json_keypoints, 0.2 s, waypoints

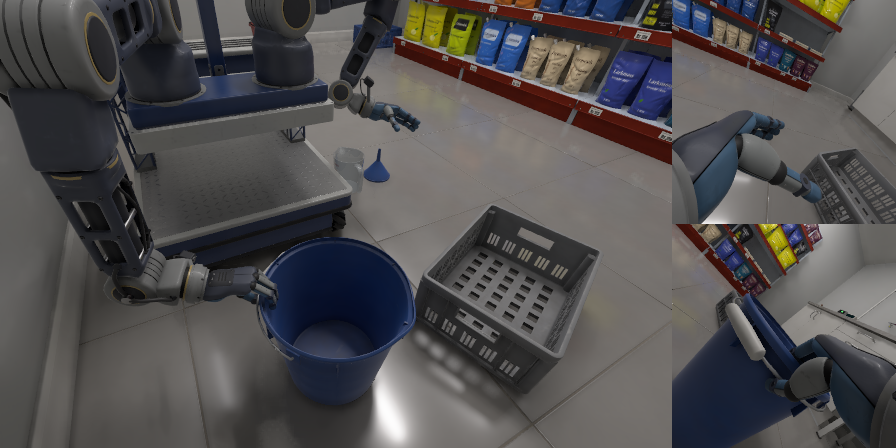R 619 -73 235, 19 52 -83, 28 78 55, 8, tips 12 27 105, 17 47 106, 3 48 105, -10 50 102. L 294 465 351, 91 25 -33, 30 -95 12, 81, tips 13 10 103, 18 -89 104, 3 -89 105, -11 -90 102. Camera 1003 -139 735, -67 36 -65, 45 89 3
{"right": {"points": [596.0, -135.1, 334.5, 614.6, -83.9, 226.7, 622.7, -61.6, 242.4], "thumb": [12.5, 26.7, 104.7], "index": [17.4, 47.0, 105.9], "middle": [3.4, 48.5, 105.3], "ring": [-10.2, 49.5, 102.4]}, "left": {"points": [184.8, 435.8, 390.5, 309.1, 417.7, 356.6, 279.1, 513.0, 344.9], "thumb": [12.6, 10.3, 103.3], "index": [17.8, -89.0, 104.3], "middle": [3.3, -89.5, 105.3], "ring": [-10.6, -90.1, 102.1]}}

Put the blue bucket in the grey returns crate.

{"right": {"points": [596.0, -135.0, 334.5, 615.8, -80.5, 229.0, 621.5, -64.8, 240.1], "thumb": [12.5, 25.7, 104.7], "index": [17.4, 42.7, 105.8], "middle": [3.4, 43.5, 105.3], "ring": [-10.2, 44.5, 102.4]}, "left": {"points": [184.7, 435.7, 390.5, 309.1, 417.6, 356.8, 279.1, 512.9, 345.0]}}
